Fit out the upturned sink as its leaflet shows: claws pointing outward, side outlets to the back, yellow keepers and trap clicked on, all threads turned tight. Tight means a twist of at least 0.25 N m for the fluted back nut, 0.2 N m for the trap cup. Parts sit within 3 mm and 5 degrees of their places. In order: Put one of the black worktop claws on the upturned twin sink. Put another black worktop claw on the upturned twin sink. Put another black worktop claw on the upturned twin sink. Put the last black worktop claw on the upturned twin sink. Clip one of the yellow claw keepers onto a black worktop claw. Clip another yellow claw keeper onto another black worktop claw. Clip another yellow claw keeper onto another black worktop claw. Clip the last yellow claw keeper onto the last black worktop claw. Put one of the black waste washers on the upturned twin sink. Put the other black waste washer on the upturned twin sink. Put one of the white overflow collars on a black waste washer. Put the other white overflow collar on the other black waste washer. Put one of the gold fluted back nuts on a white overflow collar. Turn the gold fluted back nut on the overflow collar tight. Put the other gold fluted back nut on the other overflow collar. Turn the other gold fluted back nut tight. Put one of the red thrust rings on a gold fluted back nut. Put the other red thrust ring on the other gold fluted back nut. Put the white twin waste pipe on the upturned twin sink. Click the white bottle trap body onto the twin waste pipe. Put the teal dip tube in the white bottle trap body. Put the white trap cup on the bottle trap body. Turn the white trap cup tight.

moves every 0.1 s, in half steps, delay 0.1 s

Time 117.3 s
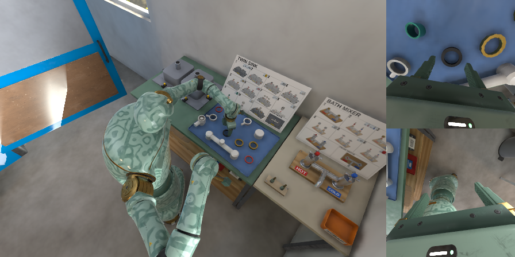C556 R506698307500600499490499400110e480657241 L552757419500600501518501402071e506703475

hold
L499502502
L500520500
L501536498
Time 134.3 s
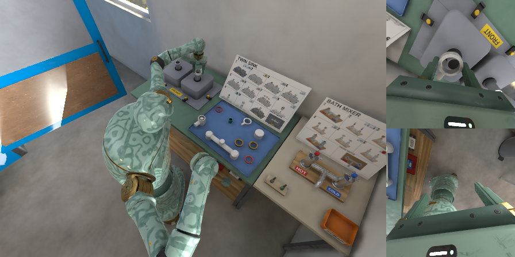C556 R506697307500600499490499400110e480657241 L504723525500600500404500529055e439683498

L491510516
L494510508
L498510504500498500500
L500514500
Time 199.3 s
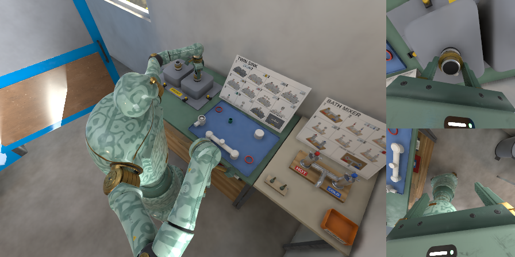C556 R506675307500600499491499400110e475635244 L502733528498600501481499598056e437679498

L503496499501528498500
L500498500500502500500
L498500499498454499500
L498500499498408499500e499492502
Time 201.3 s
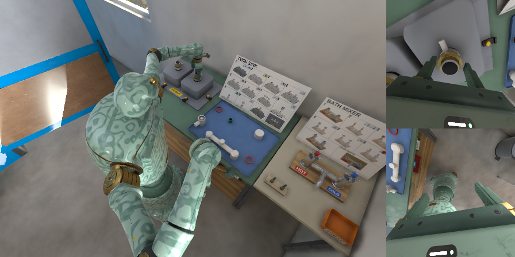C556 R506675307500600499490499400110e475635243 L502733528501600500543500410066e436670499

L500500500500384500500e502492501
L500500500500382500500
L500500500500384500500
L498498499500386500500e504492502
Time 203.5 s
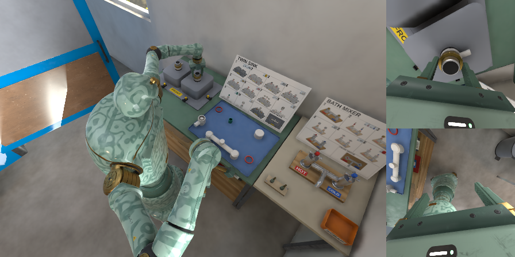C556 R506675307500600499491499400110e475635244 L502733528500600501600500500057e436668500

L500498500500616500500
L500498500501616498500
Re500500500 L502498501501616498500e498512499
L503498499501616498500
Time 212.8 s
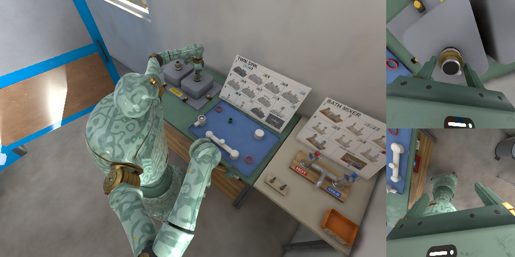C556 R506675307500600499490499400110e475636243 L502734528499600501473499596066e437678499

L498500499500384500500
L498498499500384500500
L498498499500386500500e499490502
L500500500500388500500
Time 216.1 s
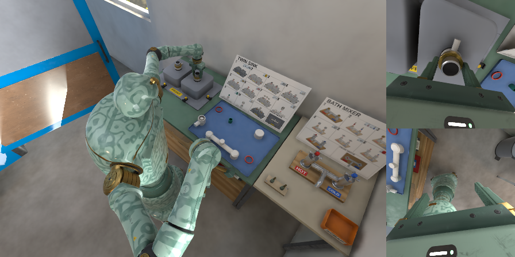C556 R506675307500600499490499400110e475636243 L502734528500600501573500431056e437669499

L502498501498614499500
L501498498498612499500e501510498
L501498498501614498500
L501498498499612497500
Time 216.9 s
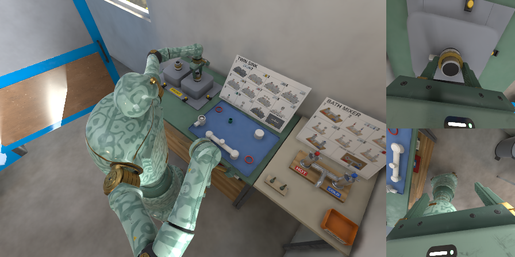C556 R506675307500600499491499400110e475636243 L502734528500600499417500445056e437673499

L500498500500614500500
L500498500500614500500e501512498
L500498500500612500500
L502498501500612500500e499510497
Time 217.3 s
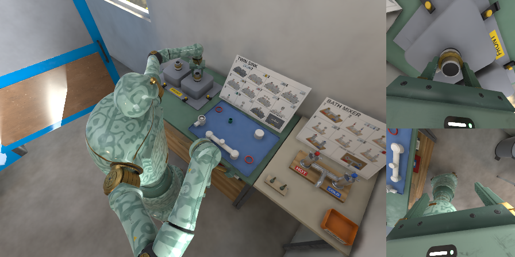C556 R506675307500600499490499400110e475636243 L502734528499600500403499525056e437676499

L502498501500610500500
L502498501500594500500e499510497
L502498501500574500500
L500498500501556498500
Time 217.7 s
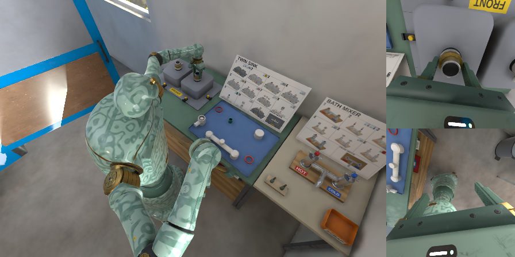C556 R506675307500600499490499400110e475636243 L502735528498600500441499581056e437677499

L500498500501542498500
L500496500500530500500e503510499
L500496500500522500500
L500496500500514500500
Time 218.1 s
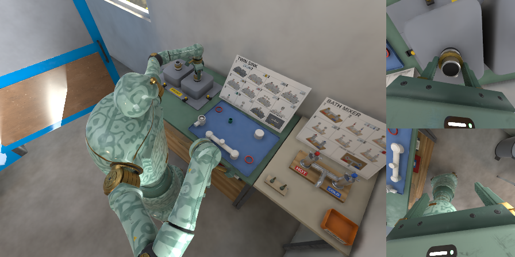C556 R506675307500600499490499400110e475636243 L502735528499600501469499595056e437679498

hold
hold
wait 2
L500496500500504500511
hold
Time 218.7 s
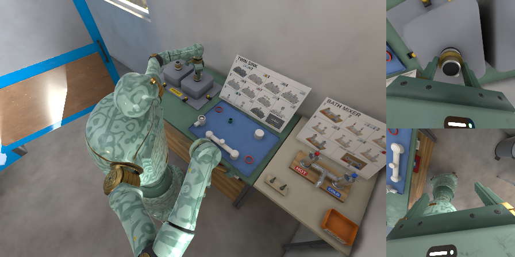C556 R506675307500600499490499400110e475636243 L502735528499600501474499597056e437679498

L498498499
hold
L498482499
L500450500
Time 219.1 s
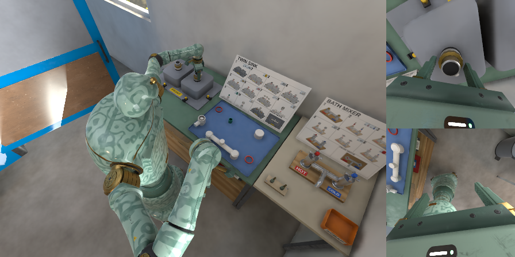C556 R506675307500600499490499400110e475636243 L502734528499600501475499597067e437679498

L519438491500502500500
L554450474500504500500
L580482460500508500500
L592516448500510500500
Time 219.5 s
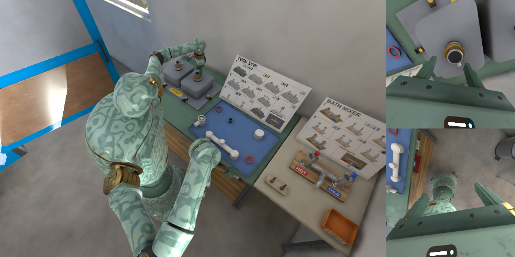C556 R506675307500600499490499400110e475636243 L508724526499600501477499597067e441674499

L589540440500510500500
L580552431500510500500
L567556425499510497500
L560560418499510497500
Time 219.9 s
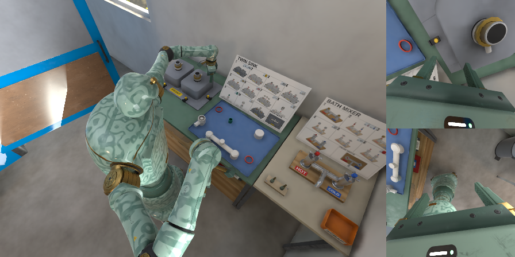C556 R506675307500600499490499400110e475636244 L529732511498600501485499599067e461665498

L550562411499510497500
L542562405499510497500
L531558404501508498500e550512481
L519556405500508500500
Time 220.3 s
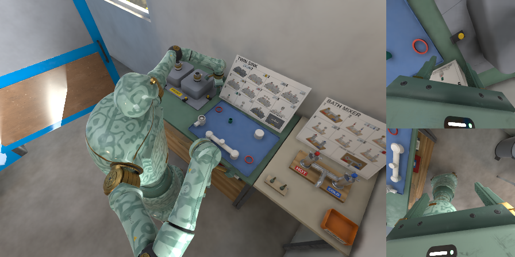C556 R506675307500600499490499400110e475636244 L538744494499600501492499600067e471664495

L511548415498508499500
L506536430499506497500
L500526447499504497500
L499518464
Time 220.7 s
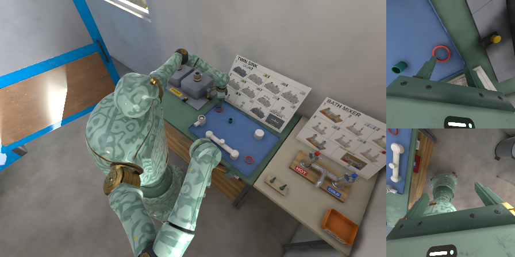C556 R506675307500600499490499400110e475636244 L542755475500600501498499600067e480667491

L499510478498502499500
hold
hold
hold
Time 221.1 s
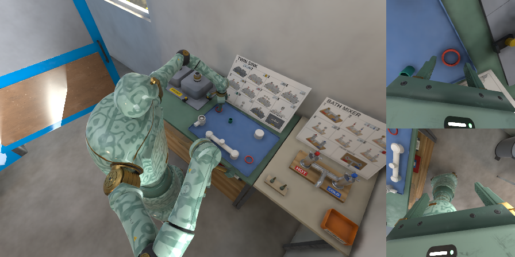C556 R506675307500600499490499400110e475636243 L542757471500600500499500600067e481668490

hold
L501518503
L501536503
L499536502
L500526500
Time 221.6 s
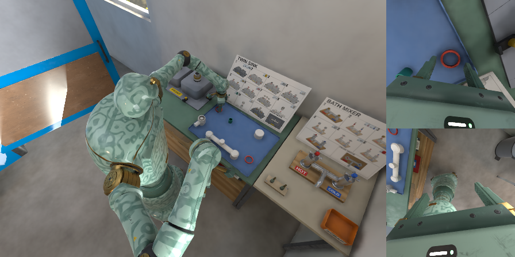C556 R506675307500600499490499400110e475636243 L542761471500600500499500600067e482669489

L500516500
L500510500
L500504500
L498502499
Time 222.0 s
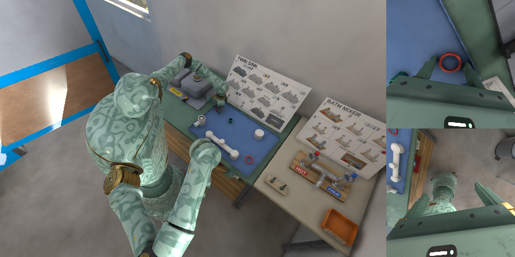C556 R506675307500600499490499400110e475636243 L542765471500600500499500600067e484671488

hold
L498498499500500500476
L500498500
hold
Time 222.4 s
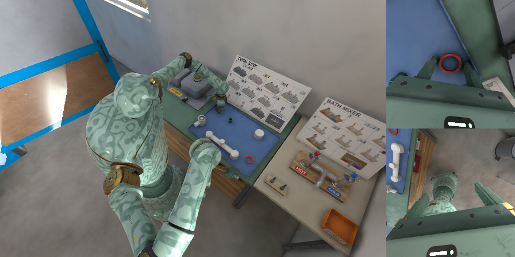C556 R506675307500600499490499400110e475636243 L542766471500600500499500600051e484671488

hold
hold
hold
L498482499
L496462505500498500500
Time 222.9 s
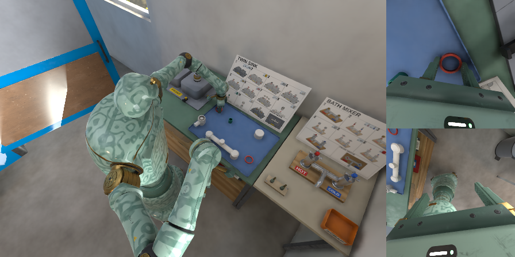C556 R506675307500600499490499400110e475636243 L542764471500600500499500600051e483670489

L480440524500490500500
L460426543500480500500
L445424558498470499500
L437428570499466502500
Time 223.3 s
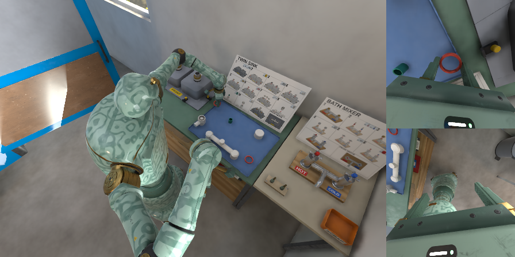C556 R506675307500600499491499400110e476636243 L536752478501600501488500599051e475667493

L433432573499464502500
L433432575499464502500
L433432575499464502500
L434434576501462503500
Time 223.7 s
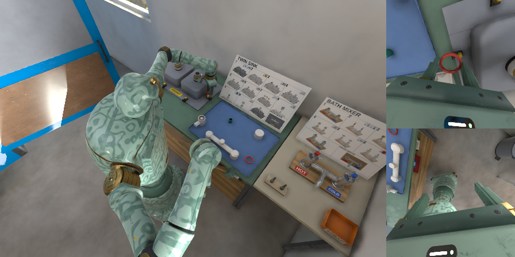C556 R506675307500600499490499400110e475636243 L521735495501600500460501591051e449669500

L434438577501462503500e430518499
L431442578501462503500e435518497
L427456583499460502500e441514495
L425472587499458502500e448508494
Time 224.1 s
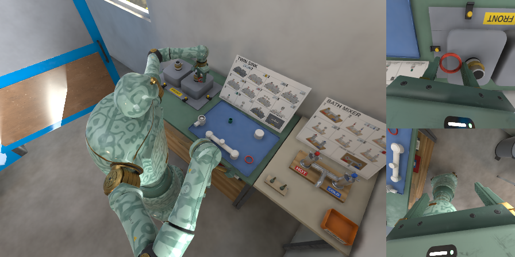C556 R506675307500600499490499400110e475636243 L506723512501600500435501576051e434672499

L421486589502456501500e455510493
L420494593502456501500
L420500593500456500500
L421500591499456502500
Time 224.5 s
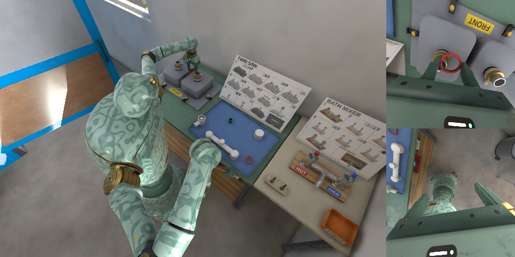C556 R506675307500600499490499400110e475636243 L489721532501600499414501551051e425674497

L425500587501458503500
L427500581502462501500e492504498
L440500567502468501500e500506500
L453500555502474501500
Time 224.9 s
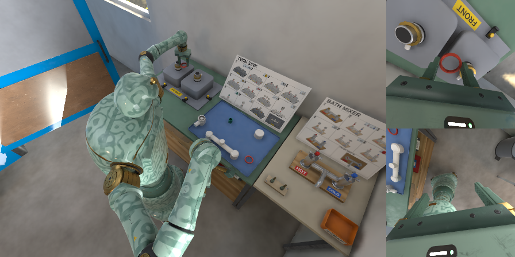C556 R506675307500600499490499400110e475636243 L475721547500600499404501528051e424673497

L469502539502482501500
L481506522502490501500
L491504509
hold
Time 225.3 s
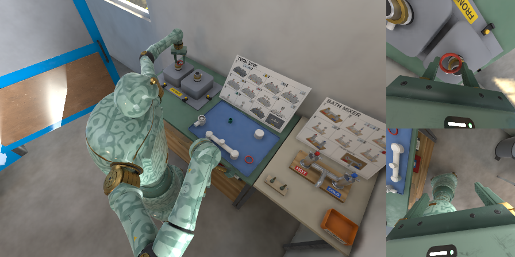C556 R506675307500600499490499400110e475636243 L469722554500600499401500517051e425674497

hold
hold
L491502516500498500500
L482506529
L478508534
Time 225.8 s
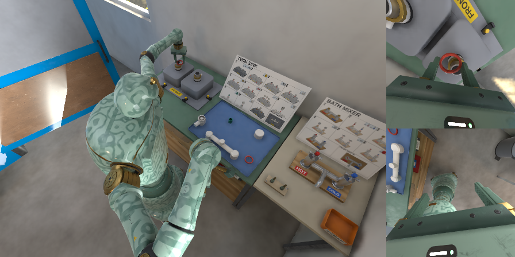C556 R506675307500600499490499400110e475636243 L468723556500600499401500516051e427673498

L479508532
L485506524502500501500
L491504516
L495506506
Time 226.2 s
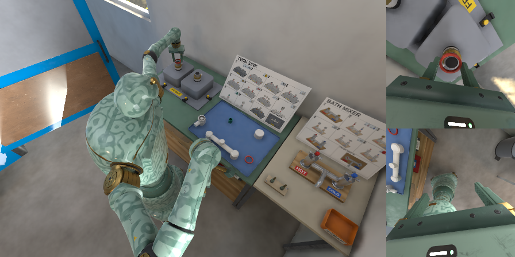C556 R506675307500600499490499400110e475636243 L464725562500600499401500516051e430673498

L497510503
L499514502
L500516500
hold
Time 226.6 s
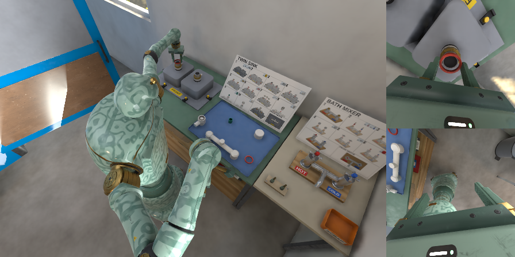C556 R506675307500600499490499400110e475636243 L464727563499600500401500516051e431674498

hold
hold
L500512500
L500522500
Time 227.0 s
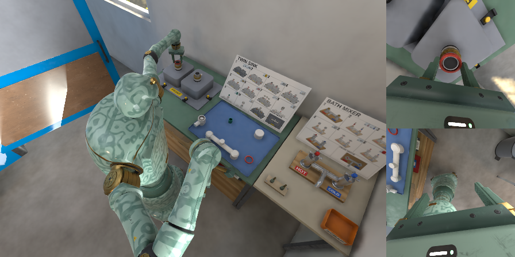C556 R506675307500600499490499400110e475636243 L463728562500600500401500516051e431674498

L499522502
L499520502
hold
L500504500
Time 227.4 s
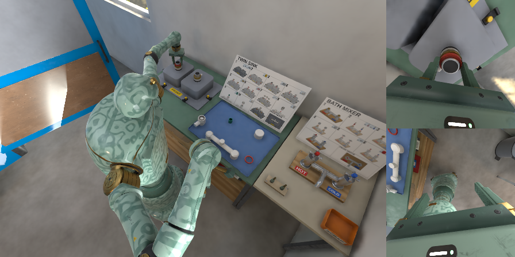C556 R506675307500600499490499400110e475636243 L464732562499600500401499516051e431675498

hold
hold
L500500500500500500500
hold
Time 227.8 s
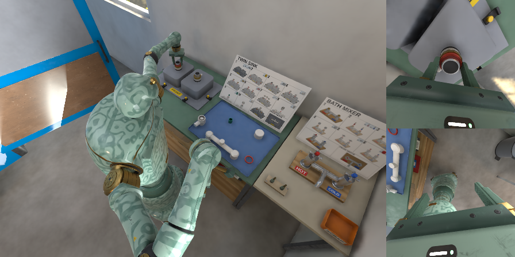C556 R506675307500600499490499400110e475636243 L463732562499600500401499516051e431675498

hold
hold
L500500500500500500511
hold
hold
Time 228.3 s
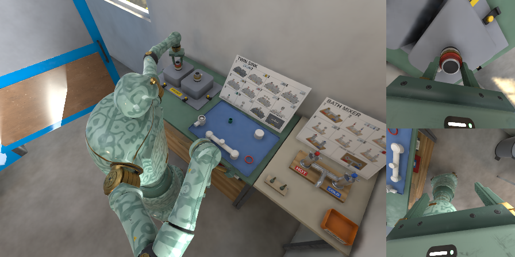C556 R506675307500600499490499400110e475636243 L464732562499600500401499516062e430675498

hold
L500498500
L500478500
L501454498
L517450468
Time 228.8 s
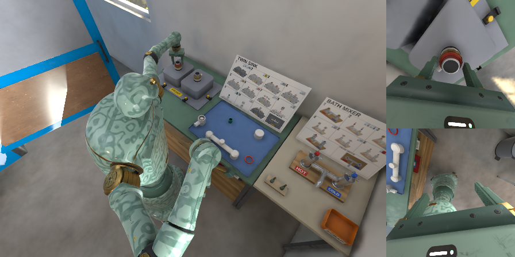C556 R506675307500600499490499400110e476636244 L464729562500600500401500516062e430674498

L537458429499496502500
L552474401497494501500
L557490390498492499500e462496491
L562500385498492499500e473496492
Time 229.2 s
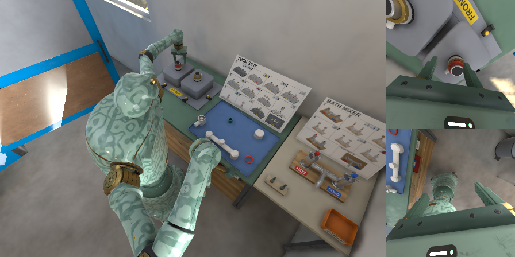C556 R506675307500600499490499400110e476636244 L471722550499600501401499514062e423672497

L562502383497492501500e488490497
L562502383496494500500e504490502
L563504382496494498500
L562510383498492499500
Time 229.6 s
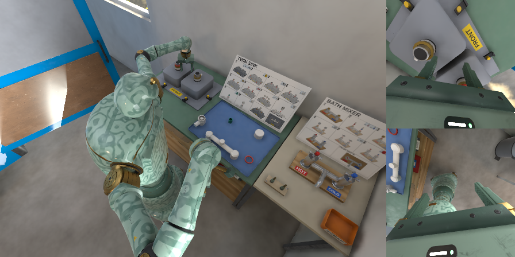C556 R506675307500600499490499400110e476636244 L486722523499600501400499508062e420670496

L562516383497492501503
L562518385497492501500e547496513
L564520384498492499500
L563518386498492499500
